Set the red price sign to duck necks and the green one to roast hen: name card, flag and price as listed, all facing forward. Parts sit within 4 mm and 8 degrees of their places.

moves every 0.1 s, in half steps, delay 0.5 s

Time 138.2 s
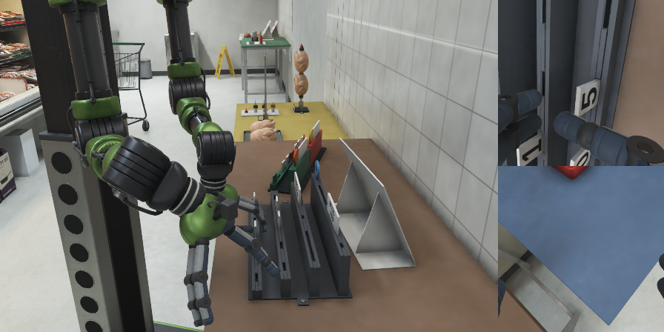C522 R491606385542582460431500428126t500425646i512574647m488574647e417573471 L493639481556583501417556500012t500488633i512459647m488459647e450570562

hold
L497514504
L497528504
L497542504
L500544502
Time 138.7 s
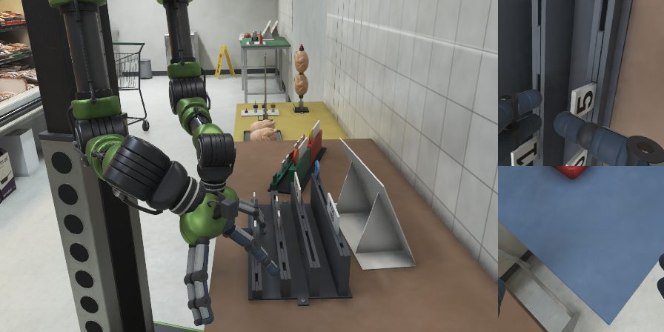C522 R491606385542581460431500428126t500425646i512574647m488574647e417573471 L493640480556583501417556499012t500488633i512459647m488459647e450570562

L504540503
L506532503
L506520503
hold
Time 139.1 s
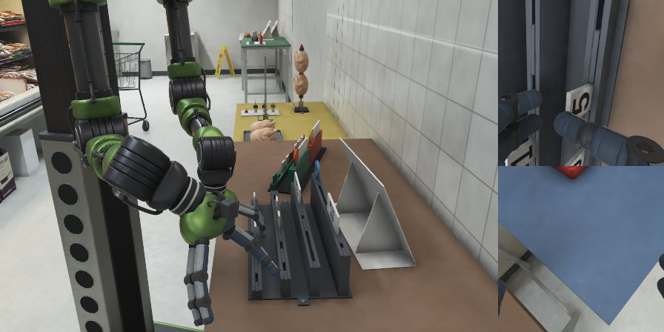C522 R491605385542581460431500428126t500425646i512574647m488574647e417573471 L493643480556583501417556499012t500488633i512459647m488459647e451570561

hold
hold
hold
Li500507500m500508500
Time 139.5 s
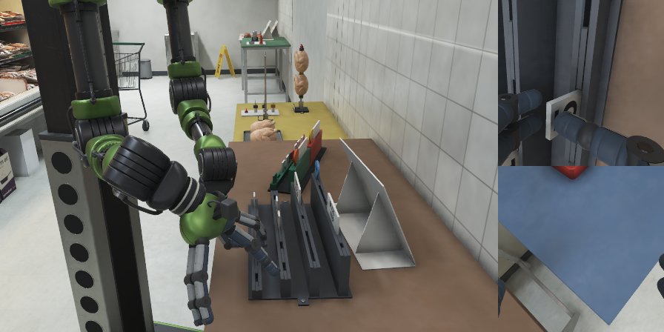C522 R491606385542581460431500428126t500425646i512574647m488574647e417573471 L493649481556583501417556499012t500488633i512459647m488459647e451569560

Li500504502m500504502
Li500504502m500504502
Li500504502m500504502
Li500505501m500505501
Li500506500m500506500
Li500506500m500507500
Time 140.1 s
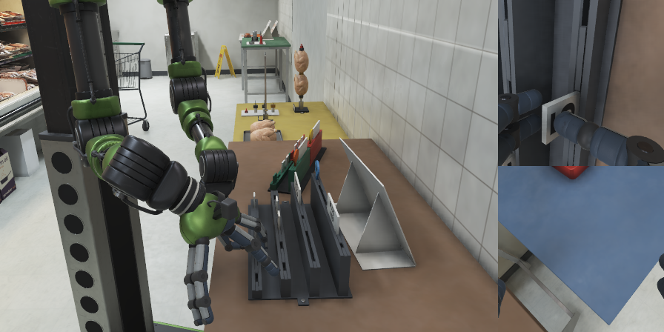C522 R491606385542581460431500428126t500425646i512574647m488574647e417573471 L494649481556583501417556499009t500488633i512462647m488462647e451569559

Li500506500m500507500
Li500506500m500507500
Li500506500m500507500
Li500506500m500507500
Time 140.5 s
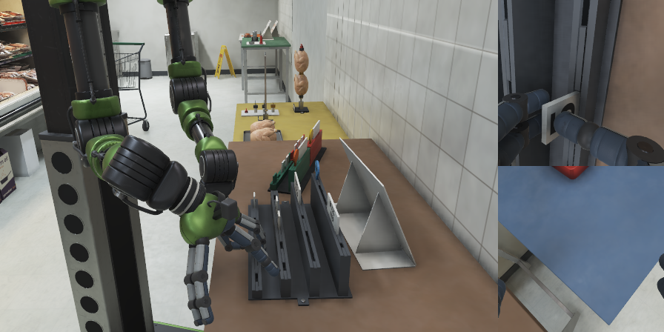C522 R491606385542581460431500428126t500425646i512574647m488574647e417573471 L494649481556583501417556499005t500488633i512466649m488467649e451569560

Li500506500m500507499
Li500507500m500507499
Lt500499499i500507499
L498490502t500498499
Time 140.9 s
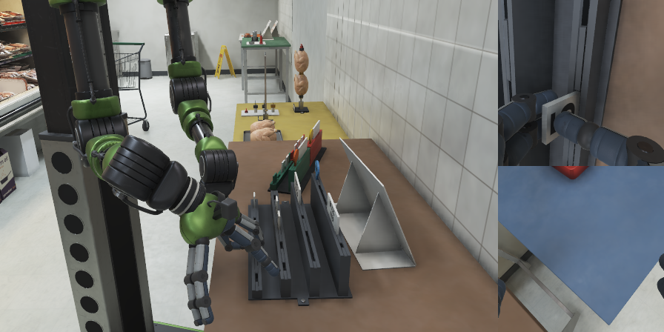C522 R491606385542581460431500428126t500425646i512574647m488574647e417573471 L494649481556583501417556499000t500488633i512473649m488474649e451569560

L498472502t500497499
L500448508t500496498i500505499
L504426521498502498500
L510416547
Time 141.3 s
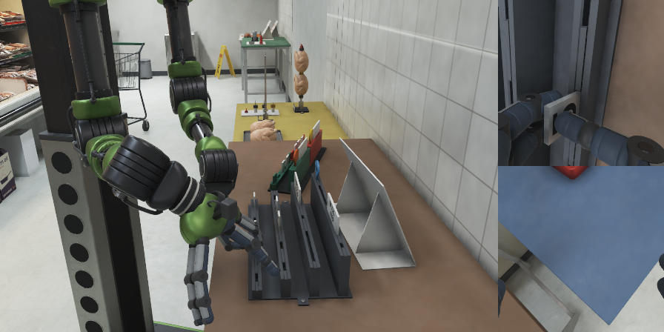C522 R491605385542581460431500428126t500425646i512574647m488574647e417573471 L494649481556583501417556499000t500489633i512477650m488477650e451569560

L516416578501506496500
L521426606501506496500
L525440625500508498500
L527454635500510498500
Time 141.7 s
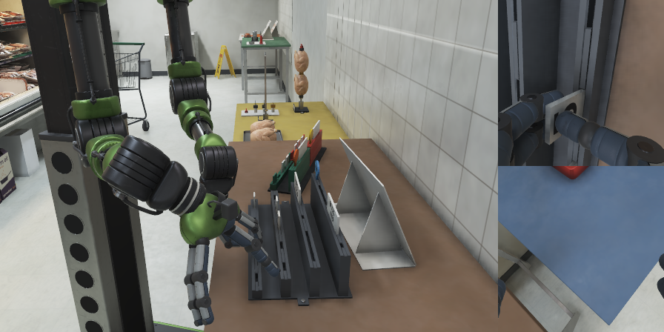C522 R492606385542582460431500428126t500425646i512574647m488574647e417573471 L494645481556583500417556499000t500489634i512477650m488477650e451570562

L528466642502510500500
L528474644502512500500
L526482643502512500500
L526486643500512500500
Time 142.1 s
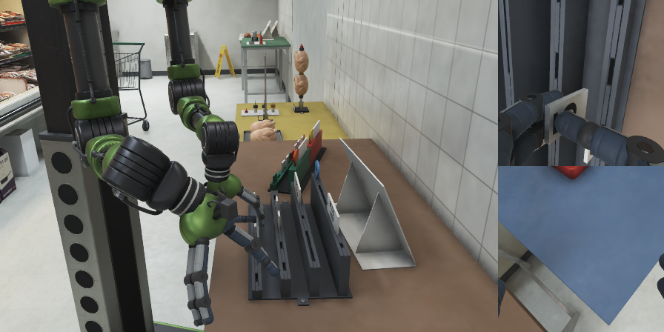C522 R491606385542581460431500428126t500425646i512574647m488574647e417573471 L496632492557582498418557502000t500489634i512477650m488477650e447573576

L526492645502512500500
L526494645502512502500
L524498645502512502500
L522500644500512502500
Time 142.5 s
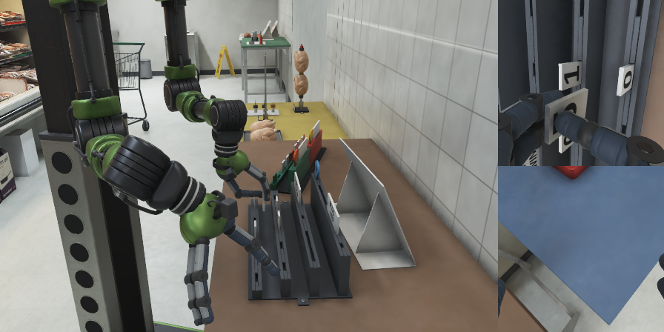C522 R491605385542581460431500428126t500425646i512574647m488574647e417573471 L501627514556583495418556507000t500489634i512477650m488477650e439574592

L522504644500512502500
L522506644502512500500
L522508644502510500500
L522512644502510500500
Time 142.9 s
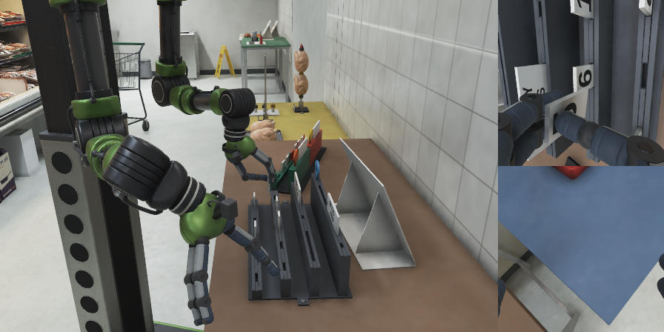C522 R491605385542581460431500428126t500425646i512574647m488574647e417573471 L505625537554583491418555513000t500489634i512477650m488477650e427572602

L522514644502510500500
L522520644502510500500
L522526644502510498500
L522536641500508498500
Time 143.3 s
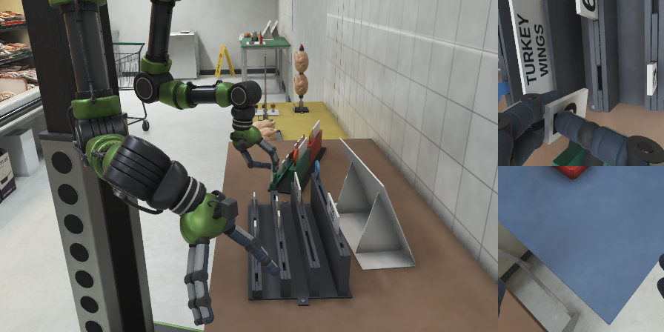C522 R491605385542581460431500428126t500425646i512574647m488574647e417573471 L509626559552584487418554518000t500489634i512477650m488477650e414569599

L522548632501506496500
L520558612503504496500
L513564582503504496500
L509556550503502496500
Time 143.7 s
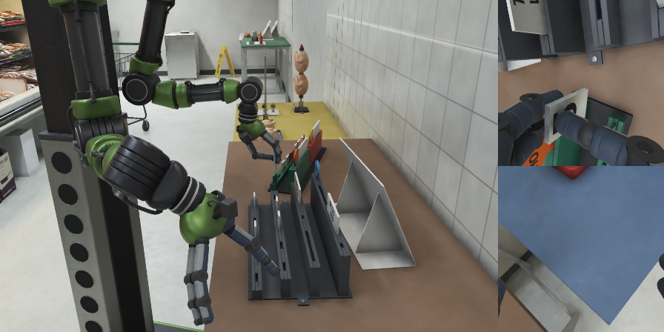C522 R491605385542581460431500428126t500425646i512574647m488574647e417573471 L512628581551584483419554523000t500489634i512477650m488477650e412569586

L503538527
L500520512
hold
hold
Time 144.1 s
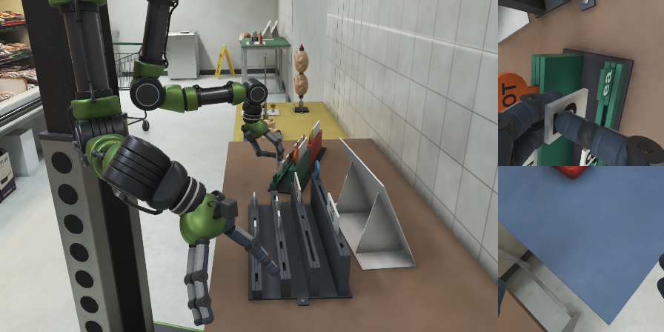C522 R492605385542581460431500428126t500425646i512574647m488574647e417573471 L515635601552583481421555526000t500489634i512477650m488477650e420571579

L500500502
hold
hold
L498508502
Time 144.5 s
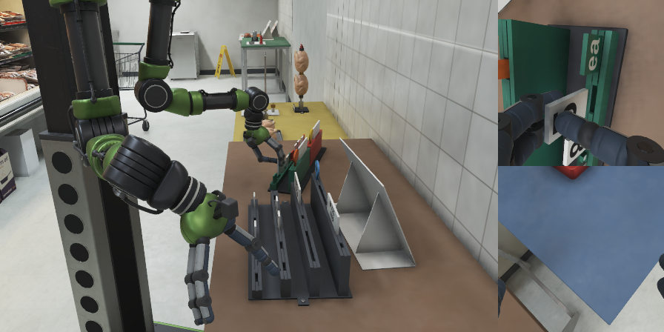C522 R492605385542581460431500428126t500425646i512574647m488574647e417573471 L516642605553583481422556527000t500489634i512477650m488477650e422571578

L498518500
L498526500502502500500
L498528500
L498528502
L498526502500500500500
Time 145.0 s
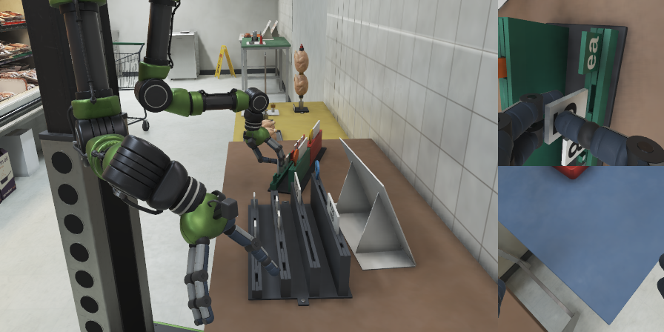C522 R492605385542581460431500428126t500425646i512574647m488574647e417573471 L516642606553583482422556527000t500489634i512477650m488477650e422571579

L498518502
hold
hold
hold
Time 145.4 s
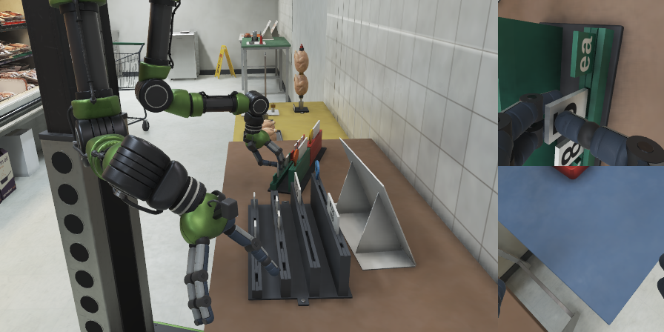C522 R492605385542581460431500428126t500425646i512574647m488574647e417573471 L516646605552583482422555528000t500489634i512477650m488477650e422571579

Lt500499499i500493500m500493500
Lt500499498i500491501m500491501
L500500502t500498498i500490501m500490501
Lt500500499i500493500m500493500
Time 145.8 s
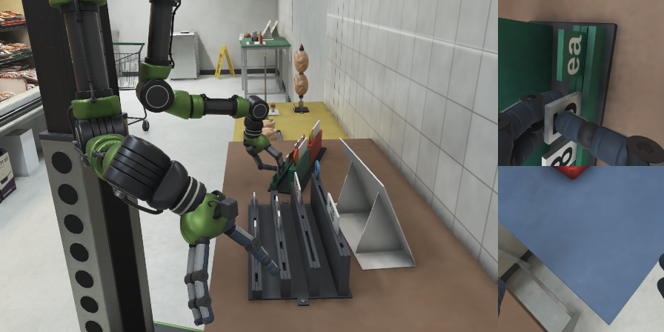C522 R492605385542581460431500428126t500425646i512574647m488574647e417573471 L516649605553583482422555528000t500489634i512477650m488477650e423572579

Lt500500501i500496499m500496499
Lt500501501i500496498m500496498
Li500496498m500496498
Li500496498m500496498
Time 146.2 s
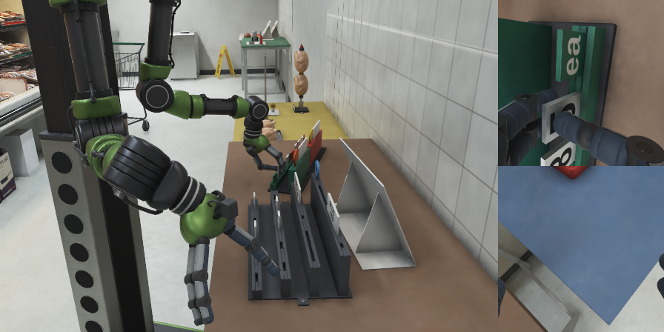C522 R492605385542581460431500428126t500425646i512574647m488574647e417573471 L516649605552583482422555528002t500488632i512469650m488469651e423572579

Li500496498m500496498
Li500496498m500496498
Li500497499m500497499
hold
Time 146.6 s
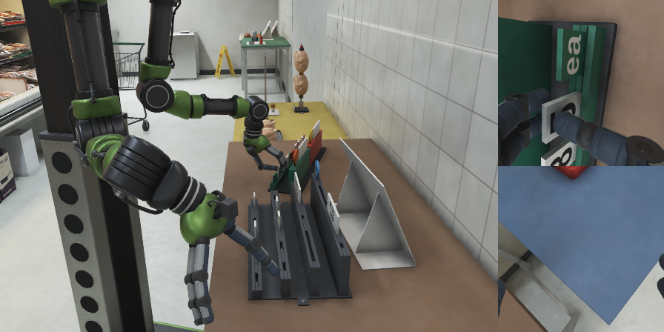C522 R492605385542581460431500428126t500425646i512574647m488574647e417573471 L516649605552583482422555528007t500488633i512464649m488464649e423572579

hold
L495482503t500516508i500512500m500512500
L491464504t500545513i500504500m500504500
L489440504t500551511i500494500m500493500
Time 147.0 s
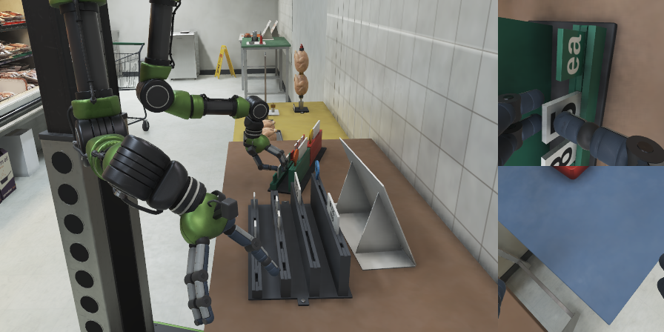C522 R492605385542581460431500428126t500425646i512574647m488574647e417573471 L516649605552583482422555528012t500488633i512459647m488460647e423572579

L489424506t500548505i500481500m500481500
L483412513t500538500i500475500m500475500
L479406525t500529500i500475500m500475500
L465410544t500521500i500481500m500481500
L454420561t500512500i500487499m500487499
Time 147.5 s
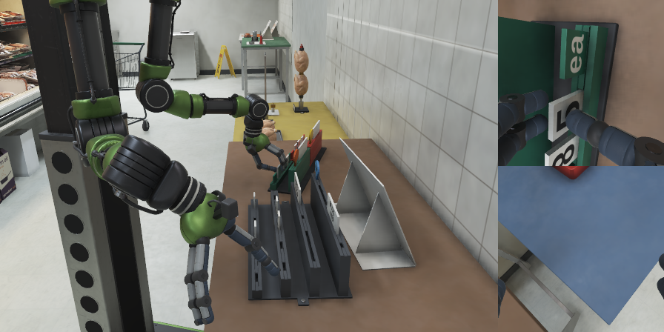C522 R492605385542581460431500428126t500425646i512574647m488574647e417573471 L515646606552583482422555528034t500516644i512465647m488465647e422571578

L444430573500500498500t500508499i500493499m500493499
L443436575t500505499
L451446566
L462458552
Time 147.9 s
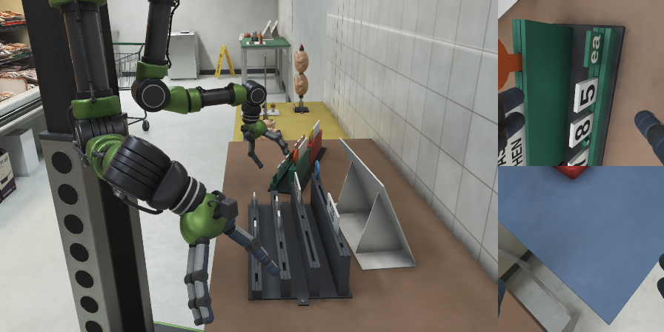C522 R491605385542581460431500428126t500425646i512574647m488574647e417573471 L513632608553583482422555528111t500564646i512436647m488436648e420570576

L475474534502500500500
L486486518
hold
hold
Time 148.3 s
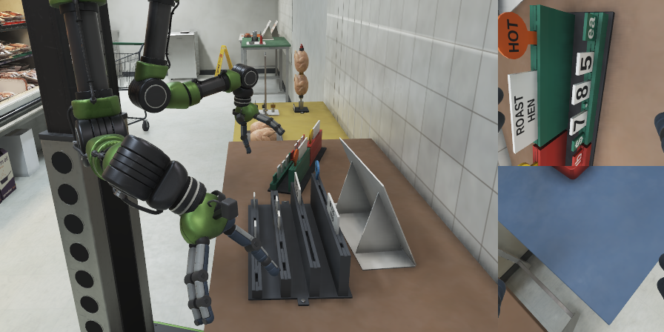C522 R491605385542581460431500428126t500425646i512574647m488574647e417573471 L505621619553583482422556528126t500575645i512426646m488426646e422570570

hold
hold
hold
hold
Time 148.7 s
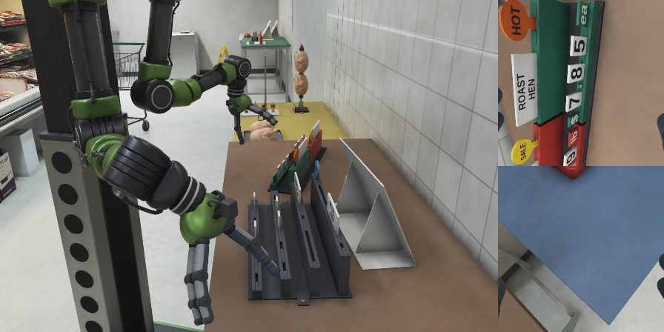C522 R492605385542581460431500428126t500425646i512574647m488574647e417573471 L501616624553583482422556529126t500575645i512426646m488426646e424570569

hold
hold
hold
hold
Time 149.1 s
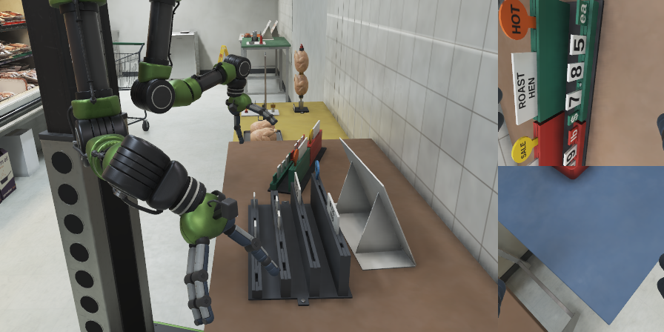C522 R492605385542581460431500428126t500425646i512574647m488574647e417573471 L501616624553583483422556529126t500575645i512426646m488426646e424570569

hold
hold
hold
hold
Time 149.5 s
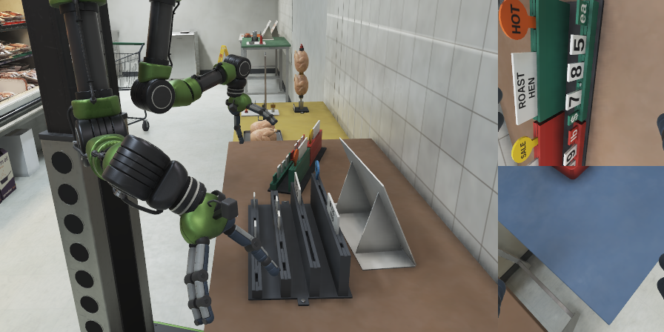C522 R492605385542581460431500428126t500425646i512574647m488574647e417573471 L501616624553583483422556529126t500575645i512426646m488426646e424570569

done
